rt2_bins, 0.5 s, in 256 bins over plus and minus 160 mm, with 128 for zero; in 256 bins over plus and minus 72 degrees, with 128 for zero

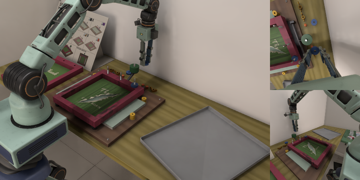R 652 -47 944, -1 0 -100, 100 -1 -1, 33. Base. Camera -386 -770 1621, 66 50 -56, 62 -79 3

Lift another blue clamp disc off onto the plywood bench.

0 145 121 55 128 128 128 212 128 128 128
